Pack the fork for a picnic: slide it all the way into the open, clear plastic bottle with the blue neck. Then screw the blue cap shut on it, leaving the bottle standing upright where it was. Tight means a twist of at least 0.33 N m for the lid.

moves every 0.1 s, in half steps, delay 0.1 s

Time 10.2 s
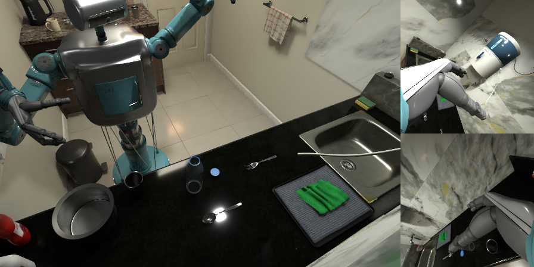C547 R408605357598515516510534406096t515488623i521606624m504606625e324652387 L512550443518504402402492482096t515512623i521394624m504394625e503583542

hold
R500504500 L502504499
R502516499e500516497 L500516497e491510505
R500532497e502534493 L502532496e486524508
R502548496e501546492 L502546496e488536507
R502554496e498552494 L502554496e494544505
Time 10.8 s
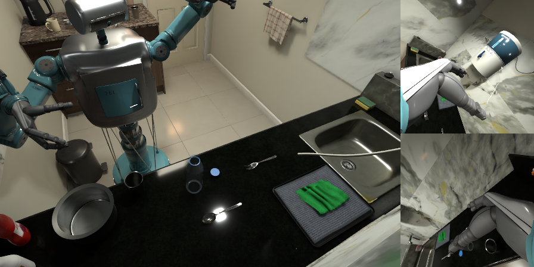C547 R408610356598515516510534406096t515488623i521606624m504606625e324656386 L513555442518504402402492482096t515512623i521394624m504394625e501586543

R500552500e498552494 L502552499e497546503
R500546500e501546492 L500546500501500502500e497544500
R500544500501500502500e500544490 L500544500e499544498
R500542500e500542490 L500542500e499544498
R500538500e500540490 L500540500e499544498
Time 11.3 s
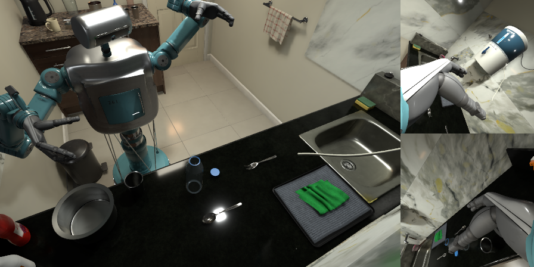C547 R408623356598516516509534407096t515488623i521606624m504606625e323669385 L513568442518504402402492481096t515512623i521394624m504394625e501598544

R500538500e500540490 L500538500e499542498
R498540501e498542491 L498538501e499544498
R498540501e497542490 L497538503e497544500
R500532503e499536486 L498534504e494544499
R500518503499500498500e500522484 L498520504499500498500e491534502
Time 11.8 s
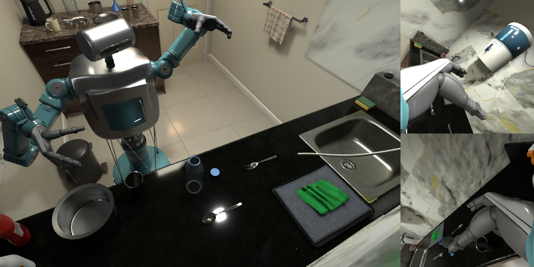C547 R408634356598516515509534407096t515488623i521606624m504606625e323680382 L513579442518504402402492482096t515512623i521394624m504394625e500609543

R500504503 L498506504e491514502
L498498504
hold
R500504500
hold
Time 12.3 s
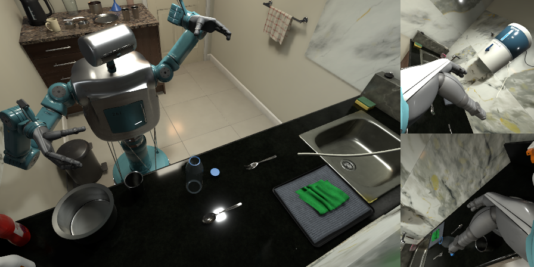C547 R408634357598515515509534406096t515488623i521606624m504606625e323682380 L512580443518503402402492482096t515512623i521394624m504394625e499614544

hold
Li499500500m500513500
Li496500500m500539491
Li495500500m501556468
Li496500500m502545454
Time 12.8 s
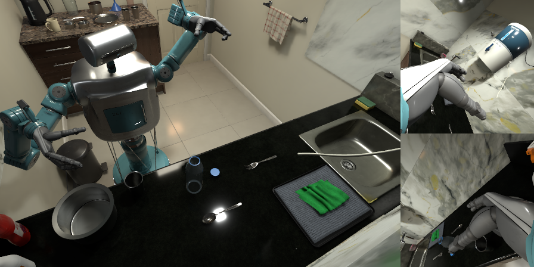C547 R408635357598515515509534406096t515488623i521606624m504606625e323683380 L512580443518504402402492482088t515512623i519395624m504424620e499614544

R500500500 Lm502521461
hold
hold
hold
L500498500t500496501i499509501
L500496500t500490501i499515501
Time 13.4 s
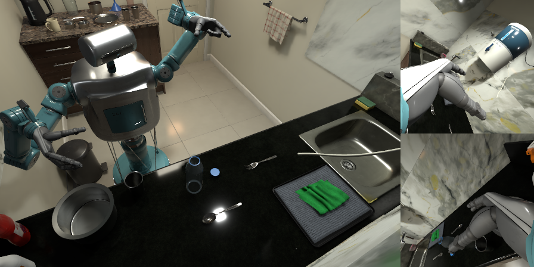C547 R408635357598515515509534406096t515488623i521606624m504606625e323683380 L512580443518504402402492482071t515512623i516395624m506456575e499614544

L500496500t500488501i500515496
Lt500489499i500513489
Lt500489494i501512483
Lt500488487i501510488
Lt500489484i501510494
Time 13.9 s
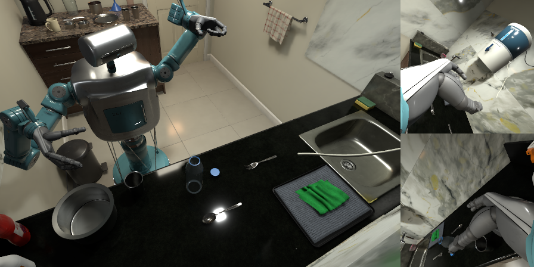C547 R408635357598515515509534406096t515488623i521606624m504606625e323683380 L512579443518504402402492482042t515495623i516419614m506456575e499613544

Lt501490488i501508499
L502502499500500503500t501488494
L506504498498502507500t500497499i501504498m500500499
L510510497497506513500t500501500i500501500e505508503
L516518495496510521500t500499499e507514505
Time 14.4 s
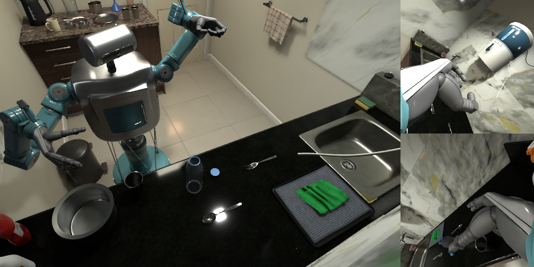C547 R408635357598515515509534406096t515488623i521606624m504606625e323683380 L513580443518503402402490482019t517479607i517431607m506456574e499613543

L521522494494514531500t501497499e509518505
L527526491490516539500t500496500m500500501e515524506
L528526490486520547500t500496499i501504498m500500499e518528506
L530526489483524555500t501491497i502510496m500500497e521532504
L530524486478526562500t500499500i500499500m500500501e522536502
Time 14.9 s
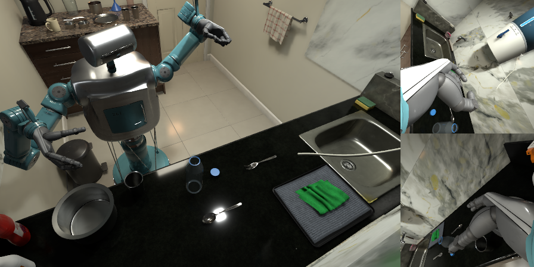C547 R408635357598515515509534406096t515488623i521606624m504606625e323683380 L518585441504499400408460497017t517476606i517432607m506456574e502619545

L533520486473526568500m500500502e526540500
L536514487465528574500e529546497
L544506488460528581500e531550493
L554500487457526586500e532552489
L568496489452524590500e531552485
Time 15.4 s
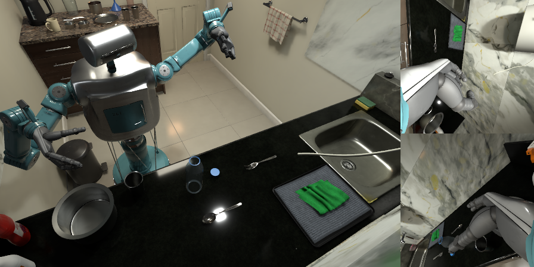C547 R408635357598515515509534406096t515488623i521606624m504606625e323683380 L527588438489467406454418534016t517475606i517431607m506456575e509630544

L585494491449520595500e532552479
L605500493447516600500e533552474
L622514489448512604500e532552469
L640532485450506607500e531548462
L650556479453502610500
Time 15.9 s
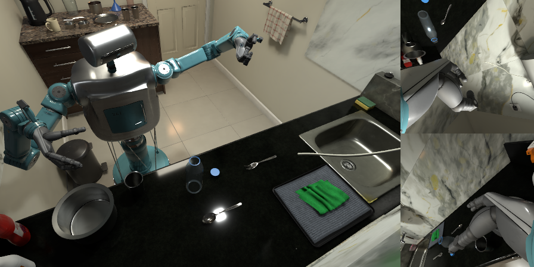C547 R408635357598515515509534406096t515488623i521606624m504606625e323683380 L553587436523431432533440572016t517475606i517431607m506456575e518644538

L654584471458496611500
L650614463465492610500
L638640455473488609500
L625660451480484606500
L603670450490478598500
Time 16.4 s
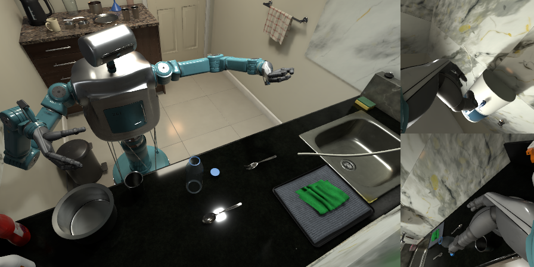C547 R408635357598515515509534406096t515488623i521606624m504606625e323683380 L594613429583467456552518583016t517475606i517431607m506456575e525655524

L579674454496476591500e515510436
L554678459504476587500e513514436
L531682459510478582500e510508436
L511660466513480574500e505500439
L493638475514480568500e502496445
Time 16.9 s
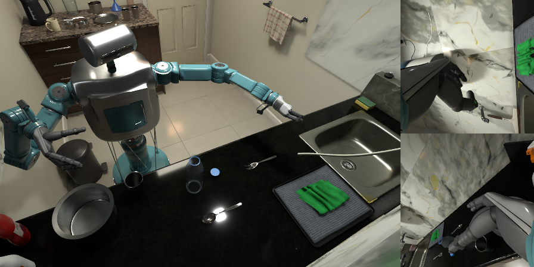C547 R408635357598515515509534406096t515488623i521606624m504606625e323683380 L614662417588541475504546589016t517475606i517431607m506456575e529658508

L478622479515484563500e502494445
L472602484516484554500e500490449
L467582488516486549500e498488453
L465564492514488543500e498488456
L467550494512490537500e495488463
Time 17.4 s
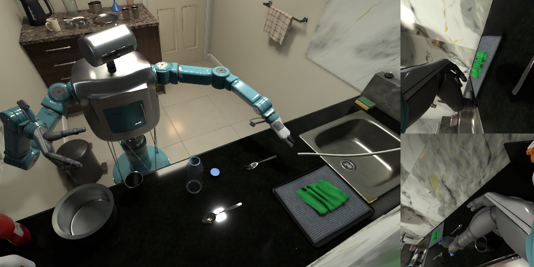C547 R408635357598515515509534406096t515488623i521606624m504606625e323683380 L608694413556583495470526592016t517475606i517431607m506456575e529656494

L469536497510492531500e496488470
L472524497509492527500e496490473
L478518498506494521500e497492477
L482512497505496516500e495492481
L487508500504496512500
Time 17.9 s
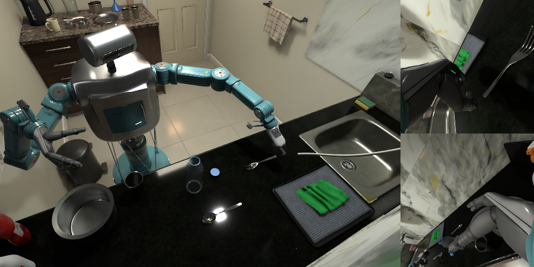C547 R408635357598515515509534406096t515488623i521606624m504606625e323683380 L599704412532595506458508591016t517475606i517431607m506456575e528654486

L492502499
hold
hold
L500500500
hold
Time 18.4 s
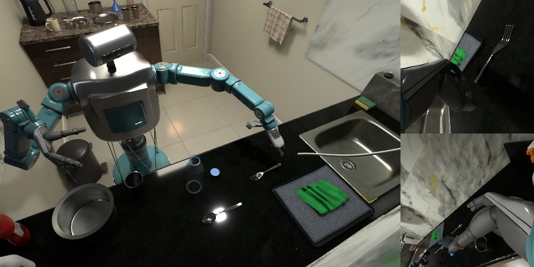C547 R408635357598515515509534406096t515488623i521606624m504606625e323683380 L597705412527596509456504590016t517475606i517431607m506456575e528653484

hold
L496502495495494504500t501499500i500501500
L492504486489488506500t501495500i500505500
L484506477479476509500
L476508468470466514500i500505500
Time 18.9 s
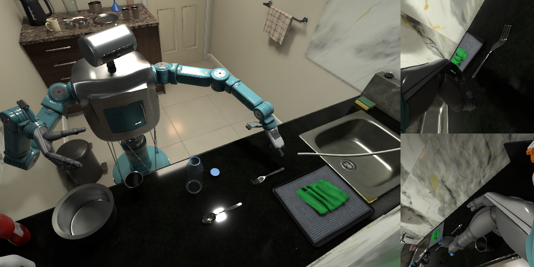C547 R408635357598515515509534406096t515488623i521606624m504606625e323683380 L596705411524597506452506588014t517474606i517433607m506456575e528653484

L474508462464462519500t500498500i501505500
L472508459462460520500i501505500
L472508459459458520500t500498500i501505500
L472506459458458521500t500497500i500505500
L473504460456460522500t500496500i500505500
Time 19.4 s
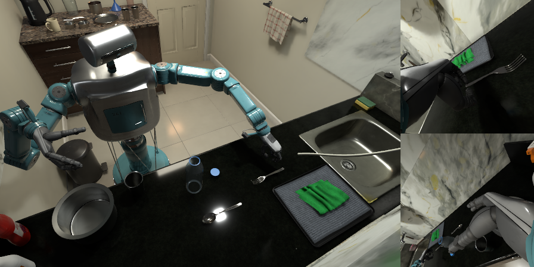C547 R408635357598515515509534406096t515488623i521606624m504606625e323683380 L589707400511598481424520562005t518469606i519441608m506456575e528654486

L475502459455462524500t500496500i500505500e500508497
L476500460455462524500t500497500i501505500
L475498463456464525500t500497500
L477498465455464526500t500497500i500503500
L478498466453466525500t500497500
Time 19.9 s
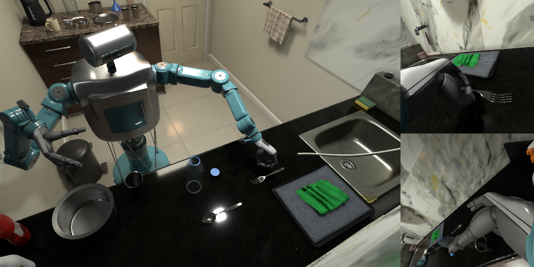C547 R408635357598515515509534406096t515488623i521606624m504606625e323683380 L581707389504585447405519524000t518464607i519448608m506456575e528658486

L478498469455468524500t500496500
L481496474458472521500t500495500
L484496480469480515500t500499499i500501499
L490498488480486511500t500498498i500503498m500500498
L495500494489494506500i501503498m500500497
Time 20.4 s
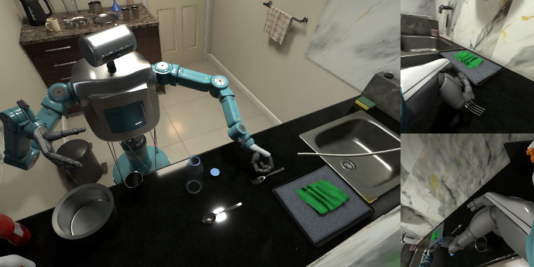C547 R408635357598515515509534406096t515488623i521606624m504606625e323683380 L576706380507561421400503493000t518460607i519448608m507456575e528665485

Lm500500497
Lm500500497
Lm500500497
L500502500
L502514499m500500498
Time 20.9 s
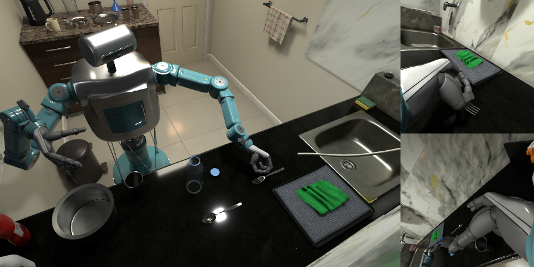C547 R408635357598515515509534406096t515488623i521606624m504606625e323683380 L576705379508557418400500491000t517460606i520449608m507456570e527666484

L503528497
L502540496
L500546497i500502499e494514487
L499540498
L500528500t500499499
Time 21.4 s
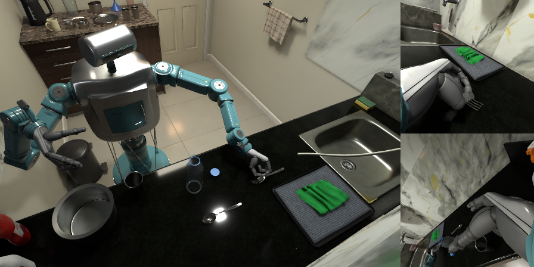C547 R408635357598515515509534406096t515488623i521606624m504606625e323683380 L576713379507557418400500491000t517460606i520449608m507456568e526669482

L500518500
L500512500
Li500501499
L500502500
hold
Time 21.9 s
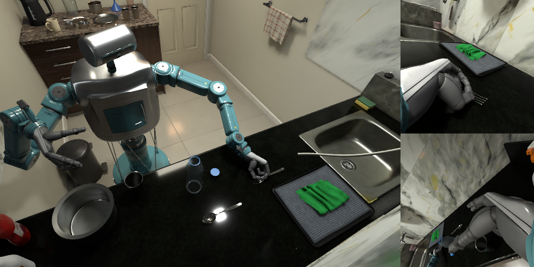C547 R408635357598515515509534406096t515488623i521606624m504606625e323683380 L576718379508557418400500491000t517461606i519449607m507456568e526671481

hold
L500504500
L500506500
L500508500
hold
L500510500
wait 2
L500508500501498502500
L498506501
L490506503500492503500
L481506505500486503500
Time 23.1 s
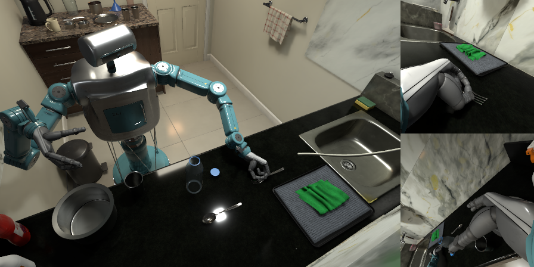C547 R408635357598515515509534406096t515488623i521606624m504606625e323683380 L576718379509557419401501490000t517461606i519449607m507456568e526671481

L471504508500478500500
L466502509500472500500
L461500509500470500500
L459500507500470500500e489520483
L459500507500470500500e486528480
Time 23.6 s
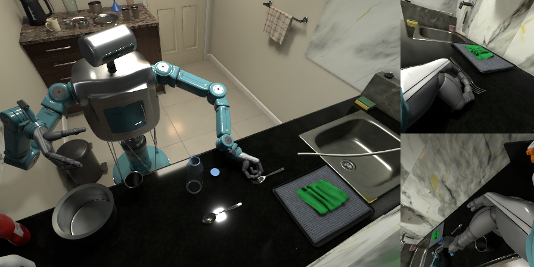C547 R408635357598515515509534406096t515488623i521606624m504606625e323683380 L569718381524558422405500470000t517461606i519449607m507456568e525673480

L461500509500470500500e484530477
L463500509500472500500e481530477
L465500508500474500500e480530475
L474500506500480500500e482524481
L484502503500488500500e487516487
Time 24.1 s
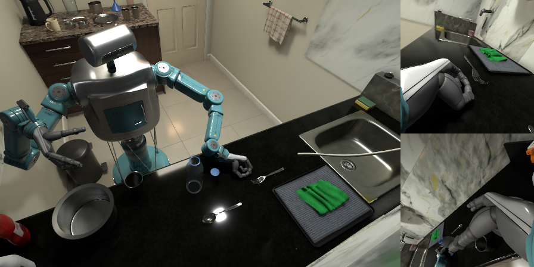C547 R408635357598515515509534406096t515488623i521606624m504606625e323683380 L560718384544557431415500447000t517461606i519449607m507456568e521680474

L494500502
L498502501500498500500
L500500500
hold
L502498499500502500500
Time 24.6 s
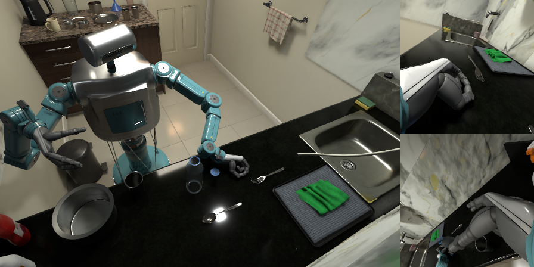C547 R408635357598515515509534406096t515488623i521606624m504606625e323683380 L558718384548557433419500442000t517461606i519449607m507456568e519683472

L506492498503510500500e506502513
L513484497506520501500e511500527
L525474496508536501500
L534468491510550502500
L540474489513556503500
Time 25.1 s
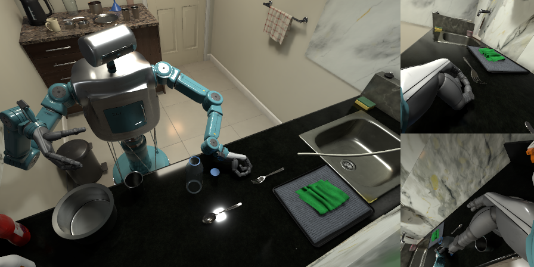C547 R408635357598515515509534406096t515488623i521606624m504606625e323683380 L560715383537560429411501454000t517461606i519449607m507456568e521681477

L541484487514558504500
L544492488514560504500
L543496486513558503500
L538504487510548502500
L531512488507536502500
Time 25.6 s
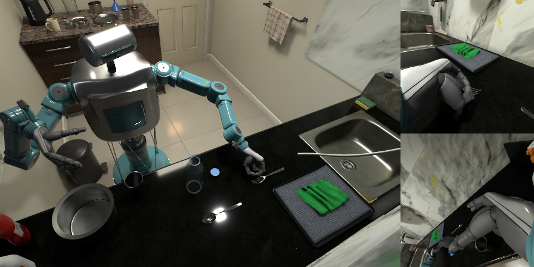C547 R408635357598515515509534406096t515488623i521606624m504606625e323683380 L569712380497570429400501505000t517461606i519449607m507456568e526673485

L522520492503520500500
L512526496502508499500e496500485
L504530499
L502522499
L500516500
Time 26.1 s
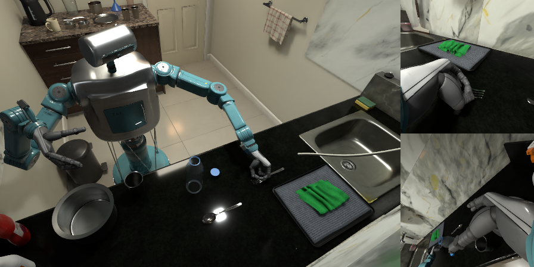C547 R408635357598515515509534406096t515488623i521606624m504606625e323683380 L574717378484572433403500522000t517461606i519449607m507456568e525672481

L498516501500500500500
hold
hold
L498516504503498503500
L496516508503494503500
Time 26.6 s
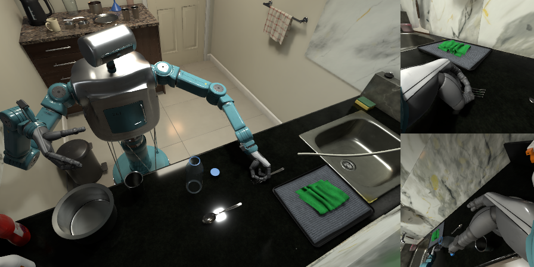C547 R407635357598515515509534406096t515488623i521606624m504606625e323683380 L574718378485572432403501522000t517461606i519449607m506457568e525673481

L494516515501488504500
L493514523500484503500
L493514526500482503500
L495506522500484503500
L498506520501486502500
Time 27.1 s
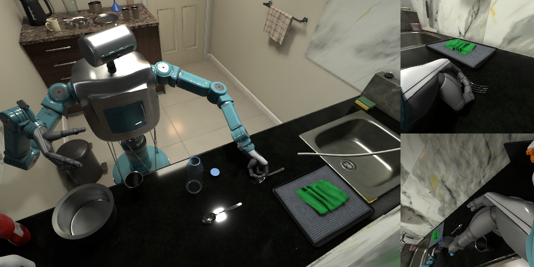C547 R408635357598515515509534406096t515488623i521606624m504606625e323683380 L573719381492572431401501513000t517461606i519449607m507456568e526674485

L498504514501490502500
L499504508
hold
L503504503500498500500
hold
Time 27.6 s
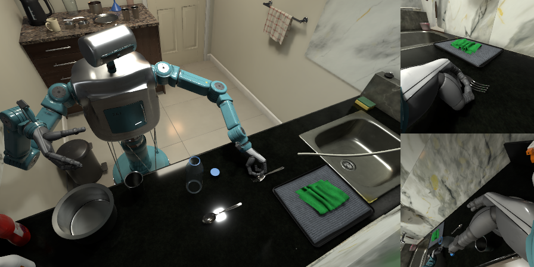C547 R408635357598515515509534406096t515488623i521606624m504606625e323683380 L572719384496572431400500506000t517461606i519449607m507456568e526674487

L501504502
hold
L501502502
L507492502500494500500
L517480502498488501500
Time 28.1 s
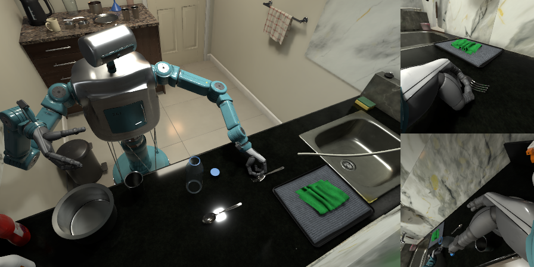C547 R408635357598515515509534406096t515488623i521606624m504606625e323683380 L572719384496572431400501506000t517461606i519449607m507456568e526674487

L536466497494478499500
L555462494492466499500
L569474490492458499500e486496442
L575492491492456499500
L564508490493466498500
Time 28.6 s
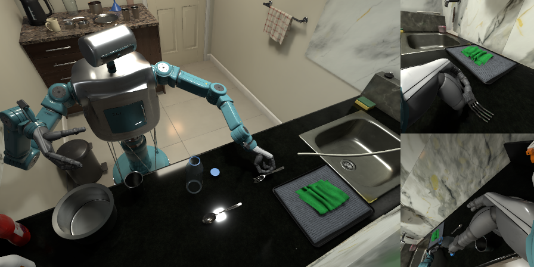C547 R408635357598515515509534406096t515488623i521606624m504606625e323683380 L584712383513569428402500482000t517461606i519449607m507456568e525674480

L545522492496476498500
L523528497
L507526499499496498500
L498522504
L495514507500498500500
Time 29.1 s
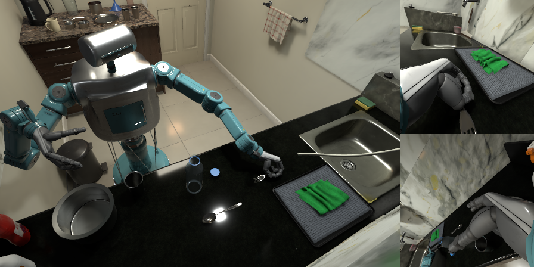C547 R408635357598515515509534406096t515488623i521606624m504606625e323683380 L595716382527566430406500465000t517461606i519449607m507456568e519676468

L493508513500496500500
L489504522500494500500
L485502530503490500500
L482500532503484500500
L478500533503482500500
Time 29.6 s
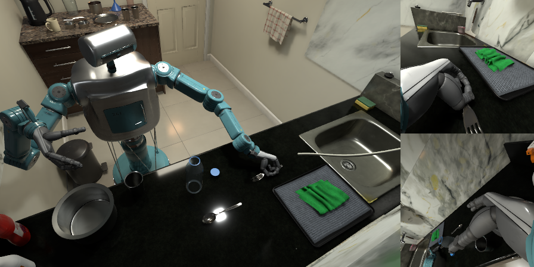C547 R408635357598515515509534406096t515488623i521606624m504606625e323683380 L592718386530566431408500460000t517461606i519449607m507456568e521677473

L476500534503480503500
L475500533503478503500e507494515
L474500531504478502500
L473500530504480502500
L471502531503480503500
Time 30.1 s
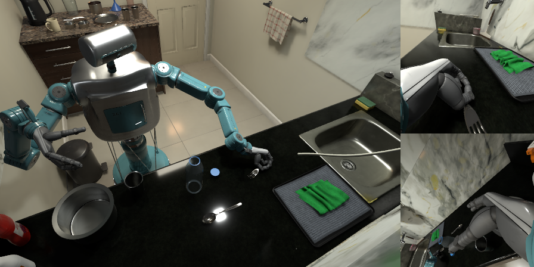C547 R408635357598515515509534406096t515488623i521606624m504606625e323683380 L586718395541568440417500444000t517461606i519449607m507456568e523677478

L470502529503480503500
L469500525504480502500
L466500522504478502500
L465500520503480503500
L473500517503484503500
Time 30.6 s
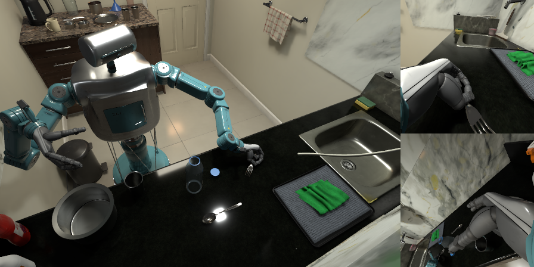C547 R408635357598515515509534406096t515488623i521606624m504606625e323683380 L579718403550570450429500429000t517461606i519449607m507456568e523678480

L484500513503490503500
L492502506501494502500
hold
Lt500498499
hold
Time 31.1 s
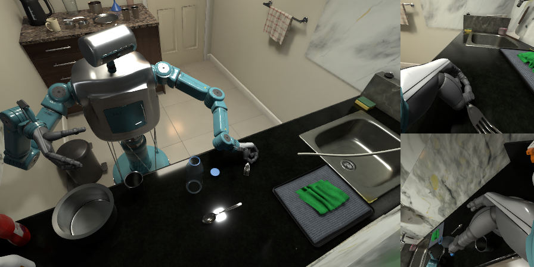C547 R408635357598515515509534406096t515488623i521606624m504606625e323683380 L574718406553572456436500423000t518461606i519449607m507456568e523679479

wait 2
L500484500500502500500t500500499i500500499m500500501
L500462500500506500500t500506502i499493501m500500502
L502428506498516501500t500512502i498485501m500500505e519462533
L504404512497530505500t500512500i498483500m500500505
L507396518495546507500t500509500m500501503
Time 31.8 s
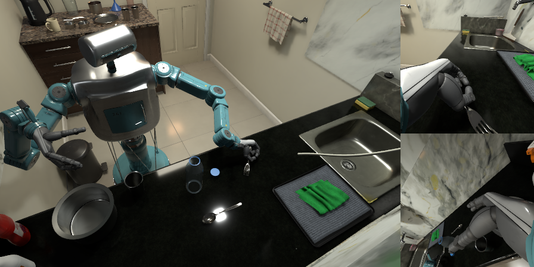C547 R408635357598515515509534406096t515488623i521606624m504606625e323683380 L574711407550572452432499427002t517466607i518442608m507457570e525675482

L505404522495558507500i500496500m499500502
L502428524493564503500t500502500i500499500
L497456525491566502500
L494496528489566499500
L491528530489564496500
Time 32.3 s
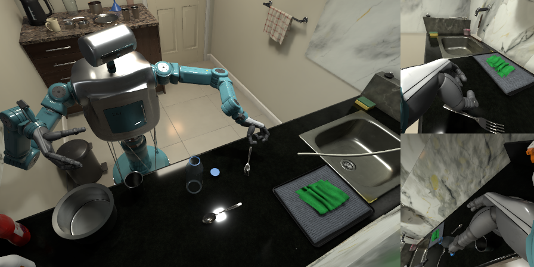C547 R408635357598515515510534406096t515488623i521606624m504606625e323683380 L574689411517571431405493470016t518475607i517431608m506457574e529664508

L489558534488562494500
L489572534487556493500
L491564528488542494500
L495546519492526496500
L498524510496514498500
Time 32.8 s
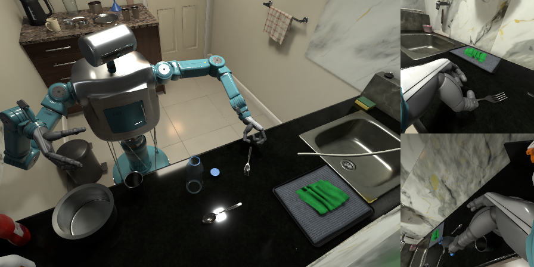C547 R408635357598515515509534406096t515488623i521606624m504606625e323683380 L570702419483563424402498521016t518475607i517431607m506457574e525658526

L500510503
L500504500500500500500
L500502500
hold
L500502500
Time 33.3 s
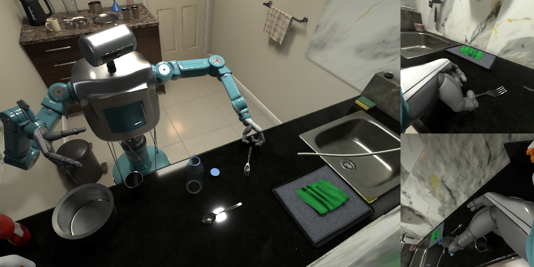C547 R408635357598515515509534406096t515488623i521606624m504606625e323683380 L569705420479562424404500526016t518475607i517431607m506457574e525658526

L503514500500502500500
L504530499
L506546498500504500500
L504556499
L503550500
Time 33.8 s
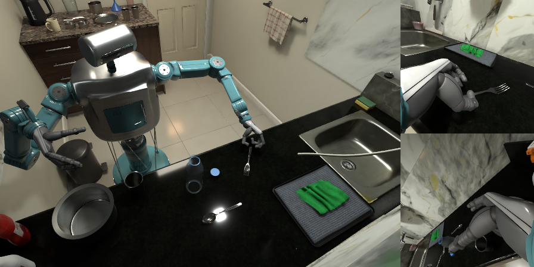C547 R408635357598515515509534406096t515488623i521606624m504606625e323683380 L570710420478562424404500528016t518475607i517431607m506457574e525660525

L503536500
L503520500
L500512500
L500506500
hold
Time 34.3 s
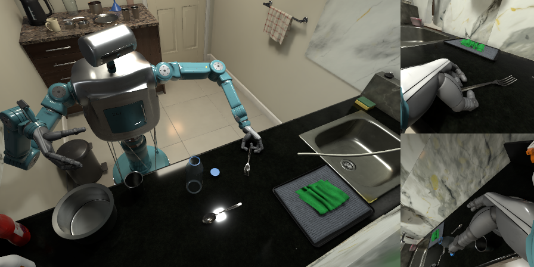C547 R408635357598515515509534406096t515488623i521606624m504606625e323683380 L570719420477562425404500529016t518475607i517431607m506457574e526664522

hold
Lm501500500
hold
L500502500
L500504500
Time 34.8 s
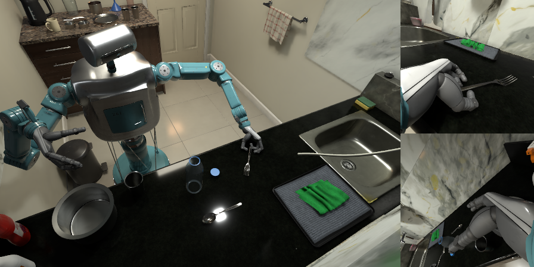C547 R408635357598515515509534406096t515488623i521606624m504606625e323683380 L570719420477562425404500529016t518475607i517431607m506457574e526664522

L500506500
hold
hold
L500504500t500497500i500503500
L500502500t500495500i500505500
hold
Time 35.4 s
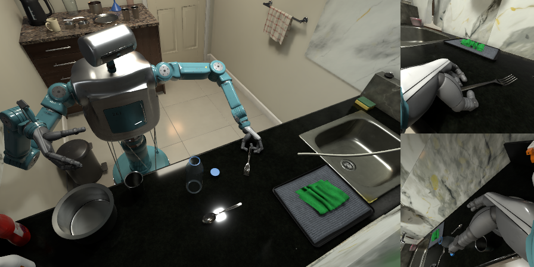C547 R408635357598515515509534406096t515488623i521606624m504606625e323683380 L570719420478562425404500529016t517475607i517431607m507457574e526664522

Li501505500
Lt500498500i501505500
Li500505500
Lt500498500i500505500
Lt500497499i500505500
